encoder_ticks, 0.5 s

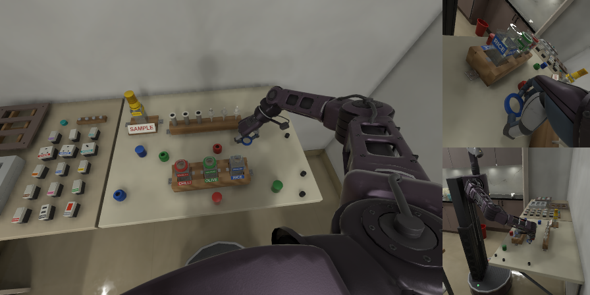R joints 60 50 -88 64 123 -59 -95, 480 -248 51, 0 0 -100, 0 100 0, 23, tips 14 15 90, 14 63 91, 5 37 55, -8 34 50, -17 33 46. Torso joints 773. Base. Head -19 58. Camera 118 -25 660, 51 -17 -84, -32 -95 0
2731,2612,1047,2774,3448,1374,965,23,14,15,90,14,63,91,5,37,55,-8,34,50,-17,33,46,773,0,0,2048,1836,2703

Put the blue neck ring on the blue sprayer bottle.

2850,2775,998,3208,3328,1450,1287,8,14,22,89,15,56,89,5,38,52,-8,35,47,-18,35,44,772,0,0,2048,1838,2703
